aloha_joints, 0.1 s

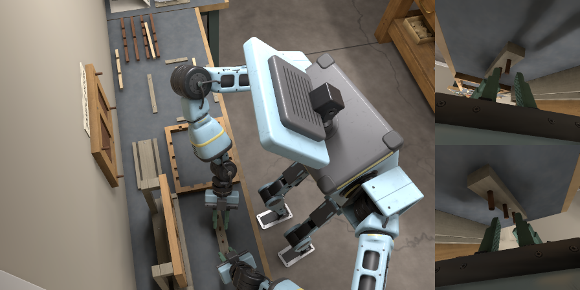R joints 144 9 -142 125 7 -28 -63, 430 20 55, 35 58 -74, -86 51 -1, 26. L joints 122 49 -117 110 -58 35 -54, 460 114 54, -2 -67 -74, 100 -2 -1, 26. Torso joints 409. Base. Camera 636 384 1374, -23 -43 -87, -88 47 0
[2.131, 0.857, -2.051, 1.924, -1.017, 0.603, -0.941, 0.24, 2.514, 0.162, -2.481, 2.181, 0.115, -0.491, -1.098, 0.24, 0.409, 0.000, 0.000, 0.000]

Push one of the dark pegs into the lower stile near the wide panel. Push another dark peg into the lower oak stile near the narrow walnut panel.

[2.107, 0.851, -2.052, 1.913, -1.024, 0.591, -0.952, 0.00, 2.478, 0.161, -2.485, 2.167, 0.096, -0.506, -1.102, 0.00, 0.409, 0.000, 0.000, 0.000]
